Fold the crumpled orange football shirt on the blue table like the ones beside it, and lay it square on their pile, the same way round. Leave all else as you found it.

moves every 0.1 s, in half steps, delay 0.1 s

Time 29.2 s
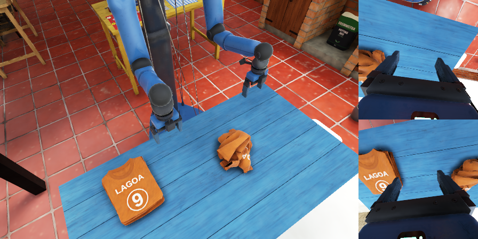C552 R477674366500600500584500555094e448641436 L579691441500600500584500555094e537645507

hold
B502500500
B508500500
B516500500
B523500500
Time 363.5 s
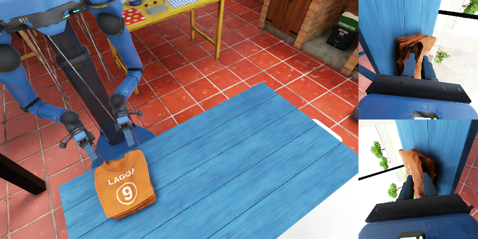C552 R393701354556541428475591532027e289686432 L431701371532541415514409461021e419690499

R502500503 L533494516502524499500
R505500504 L534494518500524500497
R510498508 L534494518500524500500
R515498511500498500500 L533494516500524500500
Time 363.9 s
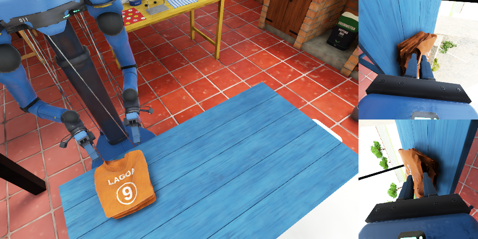C552 R394701355556541428475591532027e289687430 L439699375514543411506410458013e404689501

R520500515 L530494511502526499500
R521500517 L527496508502526499496
R522500519 L524500503500526500500
R525498519 L523500499500528500500
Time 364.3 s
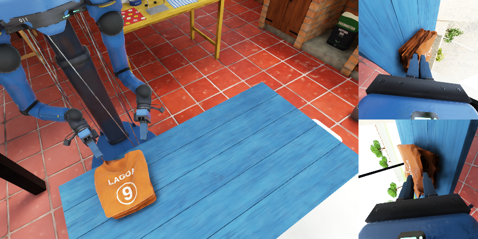C552 R397701358557541429474591532027e289688426 L445698378499543410499410457007e399691493

R527498518500498500500 L526500492502528499500
R527500518 L528502488503528501500
R527500518 L530502484503528501500
R528500517500498500500 L532502483502528499503
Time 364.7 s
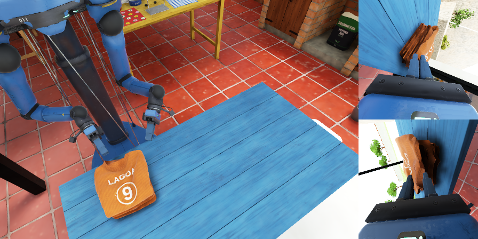C552 R403701362557541429474591531027e292689421 L451699376480544412489410458007e406694479

R531500517 L528502481502526499503
R532500519500498500500 L525502480502526499493
R535500520 L523504480502528499500
R537500518500498500500 L518504480503526501500
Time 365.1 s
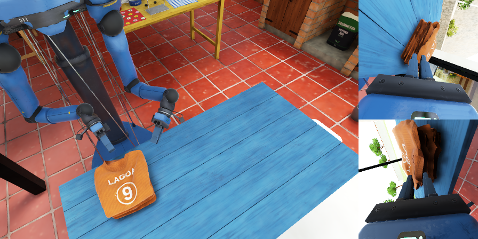C552 R410701366558540430474591531027e298691417 L457699372462545419480410460010e419695467

R536498517 L514502481503522501500
R533500516500498500500 L509502482502516499500
R529500514500496500500 L506502481502514499500
R527500511 L504504481500514500500
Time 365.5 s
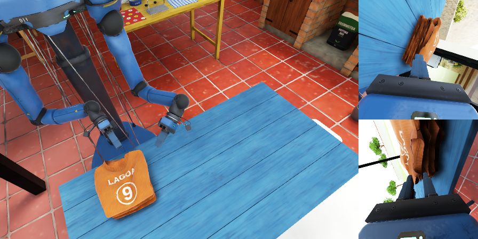C552 R418701370559540430474591531027e305693415 L461700368449546427473411463000e430694459

R523500509 L504504481500514500500
R522502507 L503506479502514499500
R521502505 L500504478502514499500
R521500505 L496504481500514500500
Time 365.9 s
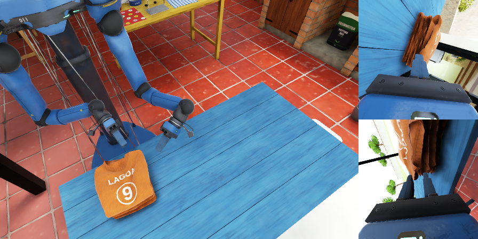C552 R423701372560540431473591530027e310694414 L461701363441546433469411466000e436692453

R518500502 L494506480500514500500
R517500500 L493506478502514499500
R514500500 L489504476502514499500
R512500499 L487504477500512500500
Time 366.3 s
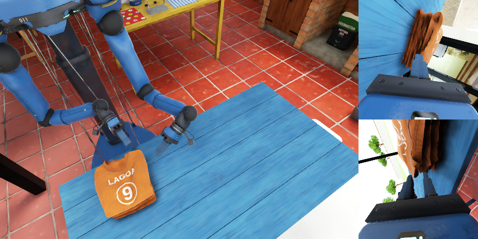C552 R427701372560540431473591530027e314695414 L460702359434547441466412469000e441689447

R508500497 L491504487500508500500
hold
hold
hold
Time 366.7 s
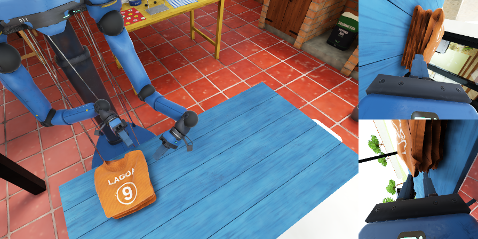C552 R429701372560540431473591530027e316695414 L458703355431547445463412471000e443688443

hold
R504500492
R510498483
R512498482
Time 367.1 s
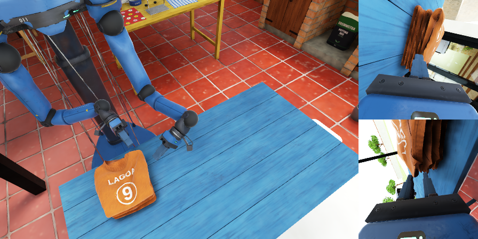C552 R429701371560540431473591530027e316695414 L458703355431547445463412471000e443688443

R509498482502498499500
R509498482
R510498483
R510498483
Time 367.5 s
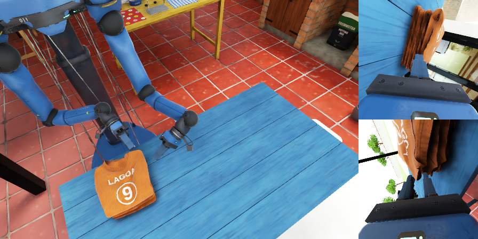C552 R432701367561541432473591531027e319695414 L458703355431547445463412471000e443688443

R509498482
R509498482
R509496482
R509496482
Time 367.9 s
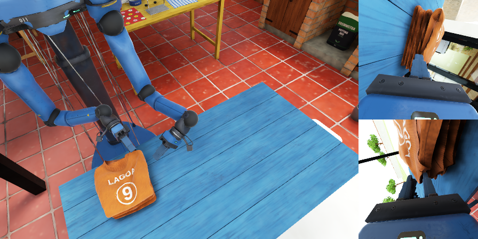C552 R434701363561541432473591531027e321695414 L458703355431547445463412471000e443688443

R507498485
R505498489
R504498492500500500494
hold
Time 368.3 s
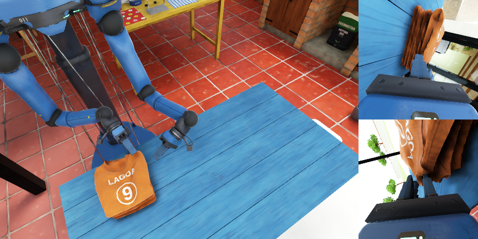C552 R436700359561541432473591531027e324696414 L458703355431547445463412471000e443688443

R498502501500500500487
hold
R498504504500500500492
hold
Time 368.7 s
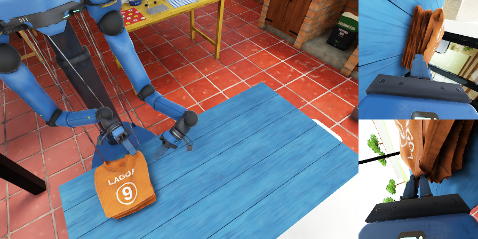C552 R436701359561541432473591531014e324696414 L458703355431547445463412471000e443688443

R498504501500500500497
R498502501
R497502502
R498502504
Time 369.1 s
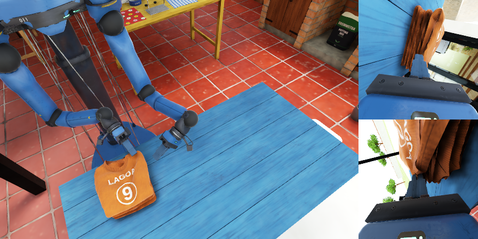C552 R436701360561541432473591531003e323696414 L458703355431547445463412471000e443688443

hold
hold
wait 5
R500498500
R500496500
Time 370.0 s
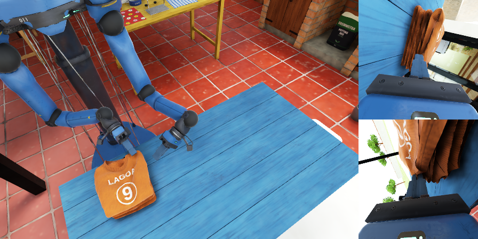C552 R435702360561541432473591531003e323696414 L458703355431547445463412471000e443688443

R500492500
R500488500
R502484499
R502482499
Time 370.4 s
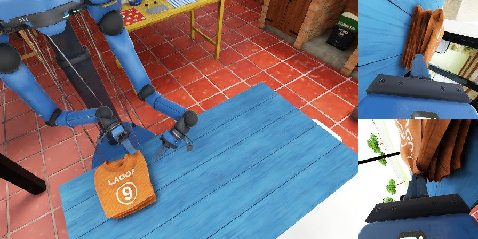C552 R435700360561541432473591531003e323696414 L458703355431547445463412471000e443688443

R502480499
R502478499
R502476499
R502476499
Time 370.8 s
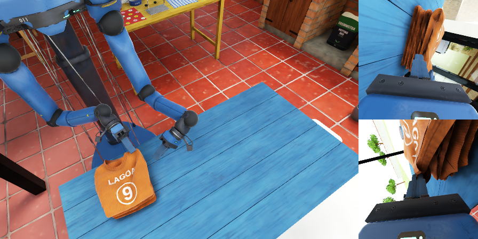C552 R436695360561541432473591531003e325696414 L458703355431547445463412471000e443688443

R502484499
hold
hold
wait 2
R500496500 L490500500
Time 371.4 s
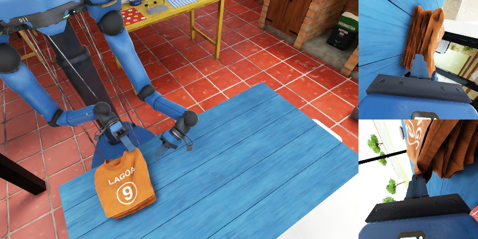C552 R436693359561541432473591531003e326696413 L458703355431547445463412471000e443688443

R502492499 L480500499
R501490497 L477500499
R501490497 L476500497
R501492497 L478500496
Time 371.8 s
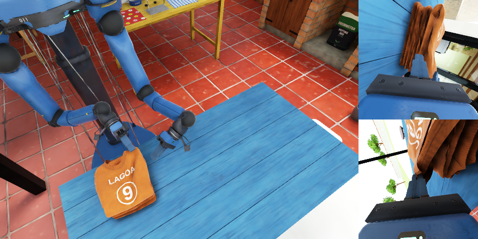C552 R436691359561541432473591531003e327695413 L455703355431547445463412471000e441689444

R502494499 L479502495
L481500494
L483500492
L483500490
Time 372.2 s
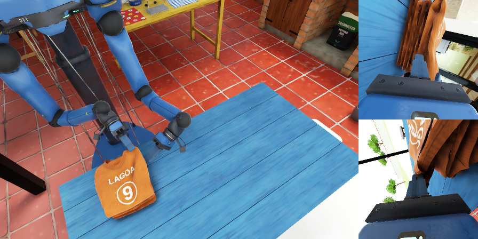C552 R437690359561541432473591531003e328695413 L450704354431547445463412471000e438690445

L483500490
L483500490
L485500489
L485500489
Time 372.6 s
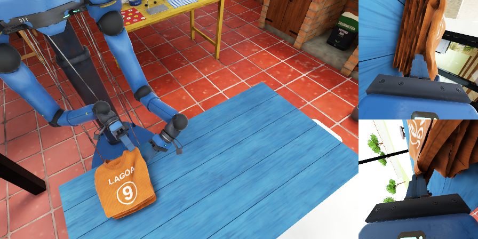C552 R437690359561541432473591531003e328695413 L447704352431547445463412471000e437690445

L485500489
L485500489
L486500490
L486500490
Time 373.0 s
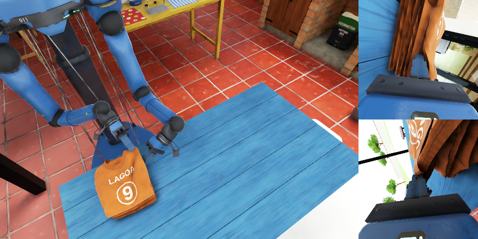C552 R437690359561541432473591531003e328695413 L443704349431547445463412471000e436690444

L486500490
L488498489
L489498491
L487500492
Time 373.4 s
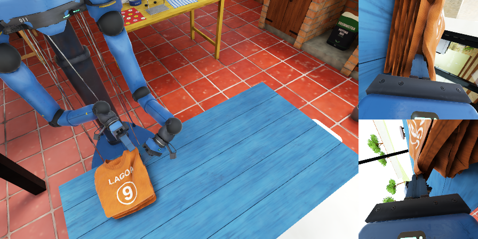C552 R437690359561541432473591531003e328695413 L440704347431547445463412471000e435690443

L487500492
L489500491
L489500491
L489500491
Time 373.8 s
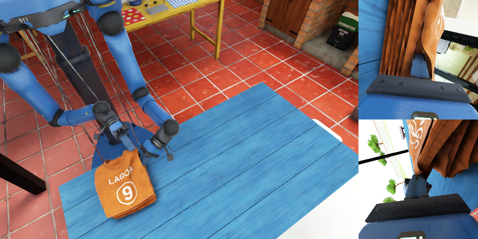C552 R437690359561541432473591531003e328695413 L438704345431547445463412471000e435690443

L490498492
hold
hold
L500500500
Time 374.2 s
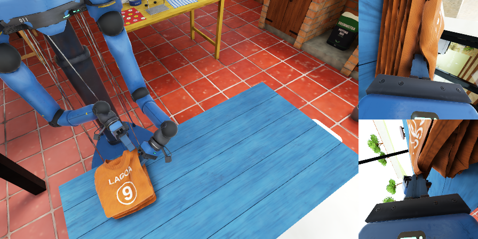C552 R437690359561541432473591531003e328695413 L436704343431547445463412471000e434690442

hold
R500500500
R498504501 L505500504
R498510501498500501500 L510500508
R498512501 L512498511
R497510502 L514498510
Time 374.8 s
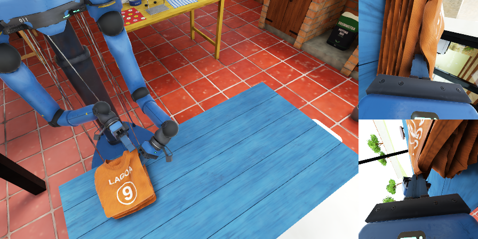C552 R436691359561541432473591530003e327695413 L437704344431547445464412471000e434690442

R497510502 L514500510
R499510503 L514500510
R499510503 L517498510
R498512501 L518498512
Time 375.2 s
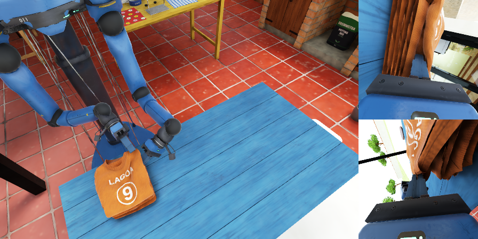C552 R436694359561540431473591530003e326696413 L440704346431547445464412471000e435690443

R498512501 L519498514
R498512501 L519498514
R498512501 L516496513
R498512501 L519496514
